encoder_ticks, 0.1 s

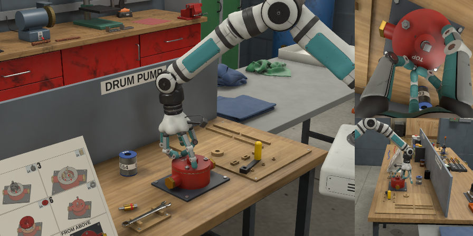R joints -2 43 87 -1 56 -34, 635 15 917, -12 -1 -99, 80 59 -10, 8, tips 0 -13 134, 89 -29 145, 9 9 134, -5 9 134, -99 -32 140. Torso joints 701. Base. Camera -1 1384 1613, 40 -85 -35, -91 -42 -1
2029,2539,3039,2040,2691,1658,8,0,-13,134,89,-29,145,9,9,134,-5,9,134,-99,-32,140,701,0,0,2048

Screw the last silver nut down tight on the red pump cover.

2028,2540,3040,2041,2688,1666,11,0,-14,134,89,-29,145,10,11,134,-6,11,134,-99,-33,140,701,0,0,2048
